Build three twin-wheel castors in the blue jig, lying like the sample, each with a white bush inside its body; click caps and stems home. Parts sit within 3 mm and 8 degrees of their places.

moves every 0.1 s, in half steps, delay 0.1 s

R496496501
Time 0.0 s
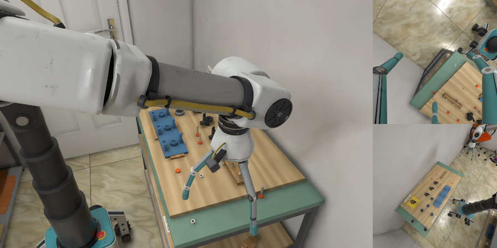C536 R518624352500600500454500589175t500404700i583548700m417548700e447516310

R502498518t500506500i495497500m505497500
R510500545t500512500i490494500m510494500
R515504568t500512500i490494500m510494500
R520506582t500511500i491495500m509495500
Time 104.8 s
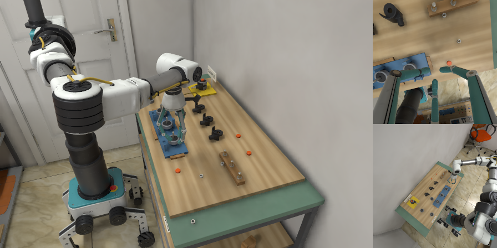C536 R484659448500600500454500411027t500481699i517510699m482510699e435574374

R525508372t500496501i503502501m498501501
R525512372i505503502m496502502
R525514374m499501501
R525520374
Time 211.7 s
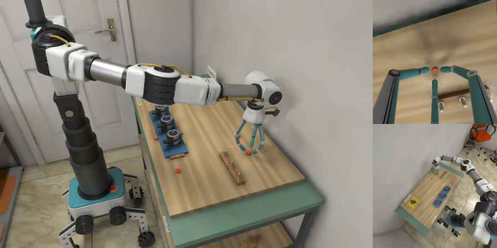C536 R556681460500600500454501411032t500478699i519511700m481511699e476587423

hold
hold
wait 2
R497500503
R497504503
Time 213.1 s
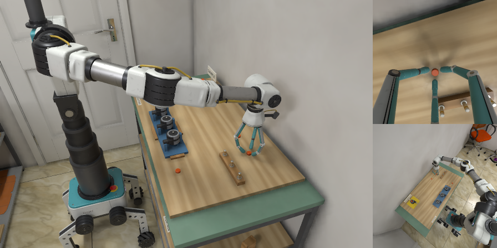C536 R556684460500600500454500411032t500478699i519511700m481511699e476589424

R496506501
R496508501
R498508500
R498506500
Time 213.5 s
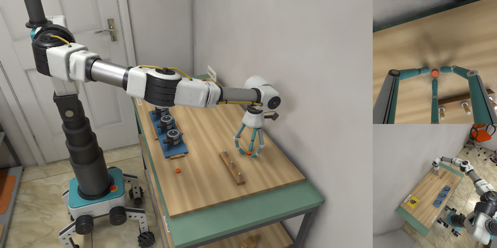C536 R556686460500600500455500411032t500478699i519511699m481511699e476589424

R496496501
hold
hold
hold
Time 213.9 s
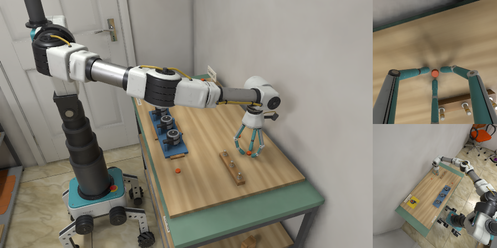C536 R556686460500600500455500411032t500478699i519511699m481511699e476590424

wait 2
Rt500502500i498499500m501499500
Rt500505500i496497500m503498500
hold
Rt500505500i496498500m503498500
Rt500505500i496498500m503498500
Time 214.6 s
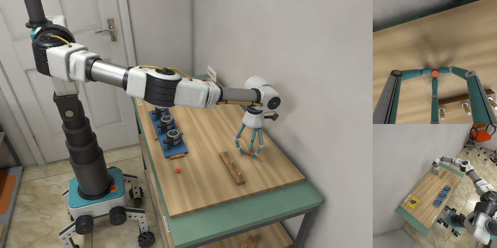C536 R556686460500600500455500411023t500483699i516509699m484509699e476590424

Rt500505500i496498500m503498500
Rt500505500i496498500m503498500
Rt500502499i498499499m502499499
R498498500t500505498i492495497m507496498
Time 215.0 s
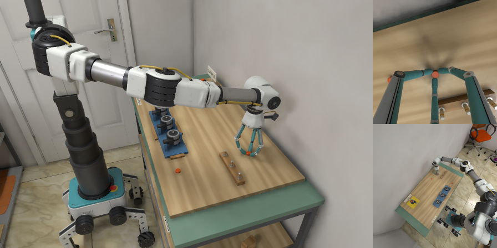C536 R556686460500600500455500411017t500487700i513508700m485508700e476589424

Rt500508497i489493495m511494496
hold
Ri490494496
Ri490495497
hold
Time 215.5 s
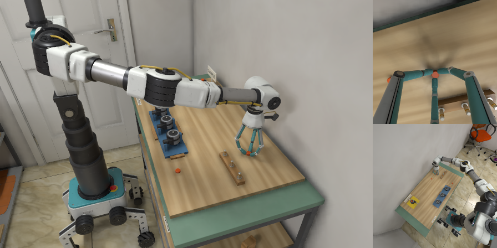C536 R556686459500600500455500411015t500488699i512507699m486508699e476590424

hold
R497478503
R493456506
R477432515
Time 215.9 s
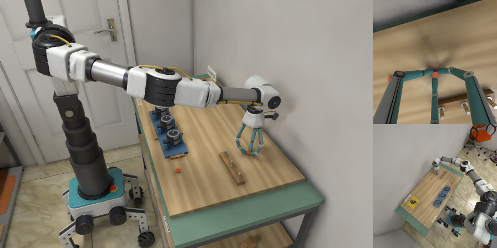C536 R556684460500600500455500411015t500488699i512507699m486508699e476589424

R457422528
R434424545
R417432559
R406444568
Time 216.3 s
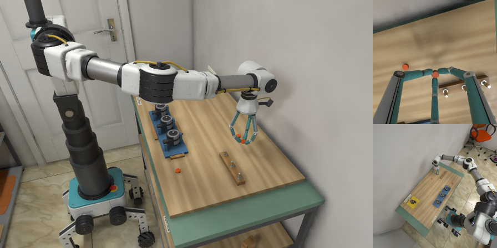C536 R548672465501600500455500411015t500488699i512507699m486508699e474583418

R401452571
R399458572
R397466572
R396470574
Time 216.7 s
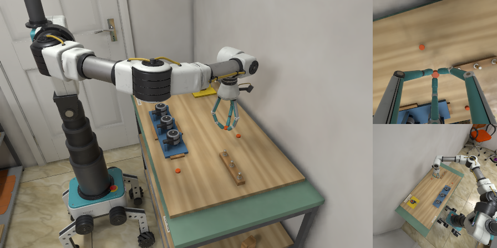C536 R531664477501600500455500411015t500488699i512507699m486508699e472578412

R396476574e500486500
R396478574e504486507
R396480574e507488515
R394484575e511494522
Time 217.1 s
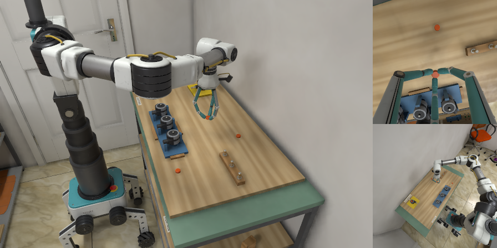C536 R513660490501600500455500411015t500488699i512507699m486508699e472575412

R394486577e514498528
R394488575500502502500e515496531
R394490577
R396494574
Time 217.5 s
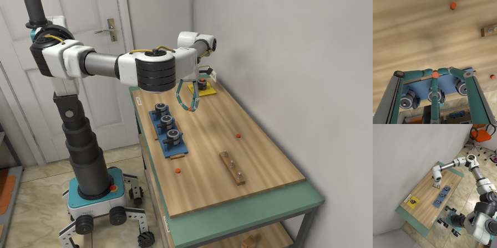C536 R495658504501600500454500411015t500488699i512507699m486508699e474573417

R394498575
R394502575
R396506574
R401512571t500506498m511496496e520504573
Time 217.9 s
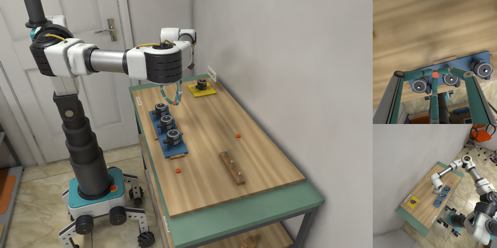C536 R476658517500600500454500411015t500488699i512507699m486508699e478573428

R411518563502500502500
R434528545
R457532528
R478524513i488495496m509494497
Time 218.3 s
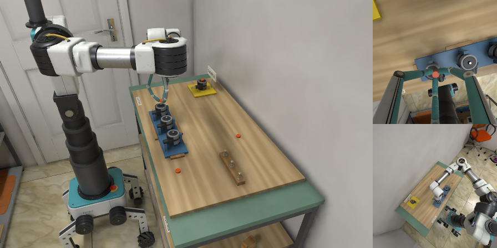C536 R462662527500600500454500411015t500488699i513507700m487509699e482574441

R491510506
hold
hold
hold
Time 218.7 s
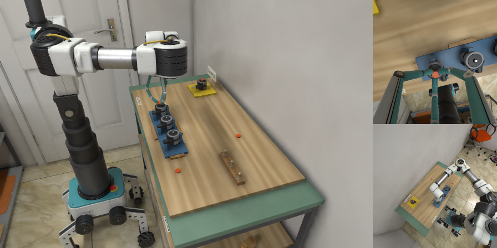C536 R460664528500600501454500411015t500488699i512508699m486508699e482576443

hold
R498500500i489494496m511495496
R500500500
hold
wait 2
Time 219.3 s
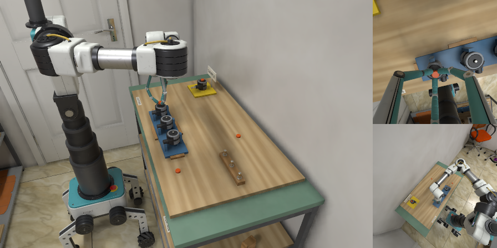C536 R461664528500600501454500411015t500488699i512507699m487508699e482577443

R497498503
R497500505498498498500
R499502506
R499504504
R498506502
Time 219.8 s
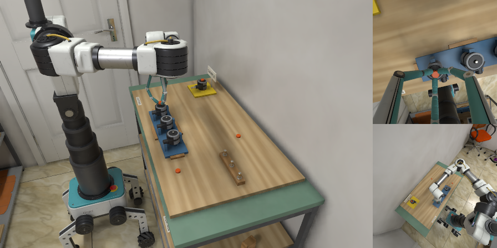C536 R461665529500600500454500411015t500488699i512507699m487508699e482577444

R496506501
R496508501
R497508503
R498508500
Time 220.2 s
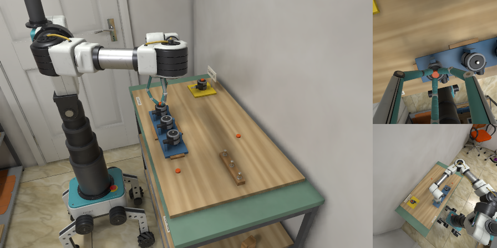C536 R461666529500600500455500411015t500488699i512507699m487508699e482577445

hold
R498502500
hold
hold
